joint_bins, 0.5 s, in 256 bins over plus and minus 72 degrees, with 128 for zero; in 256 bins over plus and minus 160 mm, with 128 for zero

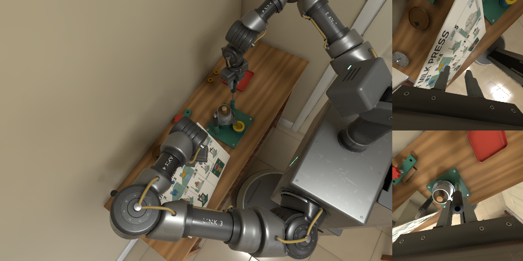R joints 116 25 -116 114 -67 16 14, 484 -185 1107, 0 0 -100, -31 -95 0, 23. L joints 119 30 -111 128 -70 16 -57, 425 200 1131, 0 0 -100, -89 -45 0, 35. Torso joints 840. Base. Camera 191 359 1993, 32 -28 -91, -82 -56 -11

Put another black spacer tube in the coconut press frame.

125 128 127 128 129 125 128 40 128 128 128 128 128 128 128 82 128 128 128 128
